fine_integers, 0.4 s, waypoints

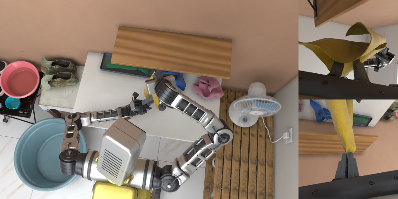R 443 -100 1280, 61 29 -74, -43 90 0, 3. L 426 -94 1051, 28 -69 67, -25 62 74, 24. Base. Camera -19 -168 2320, 32 7 -94, 16 -99 -2
44344,-10033,128018,-5340,23569,1998,261,42558,-9361,105131,8260,1594,3646,2379,0,0,0

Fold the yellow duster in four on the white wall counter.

44336,-10031,128028,-5347,23565,1999,421,42485,-9079,105443,8279,1605,3655,1579,-1,-4,1
